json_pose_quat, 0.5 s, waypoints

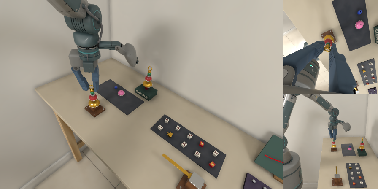R 498 161 127, 1 1 -100, 61 -79 0, 19. Camera 192 -191 503, 67 32 -66, 51 -86 10
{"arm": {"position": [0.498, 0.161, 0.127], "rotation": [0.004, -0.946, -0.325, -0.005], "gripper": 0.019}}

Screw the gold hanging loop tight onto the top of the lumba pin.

{"arm": {"position": [0.497, 0.160, 0.127], "rotation": [0.003, -0.959, -0.283, -0.002], "gripper": 0.029}}
